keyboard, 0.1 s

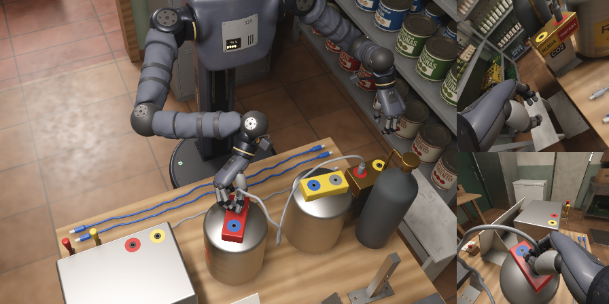R 33 1100 647, 24 80 -56, -91 -2 -42, 0, tips 31 50 119, 22 50 123, 5 48 118, -10 43 56, -22 42 51. L 509 1209 1024, 2 100 1, -39 0 92, 28, tips 15 -25 124, 24 -68 125, 6 -68 126, -10 -40 66, -22 -39 59. Base. Camera 2165, 1 80 60, 100 -1 0

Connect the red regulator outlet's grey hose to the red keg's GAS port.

-
